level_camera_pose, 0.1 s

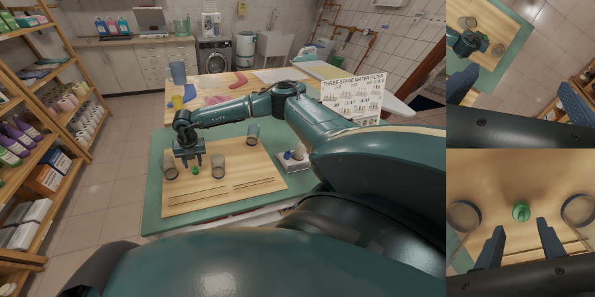R -122 485 384, -1 100 0, 98 1 20, 44. L -242 -6 222, 0 100 0, -82 0 -57, 110. Base. Head -34 46. Camera 564, 0 72 70, 100 0 0
R470621346499600500598501520044 L440499305500600500418500443110 B500500500 E500500

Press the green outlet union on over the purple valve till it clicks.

E501499
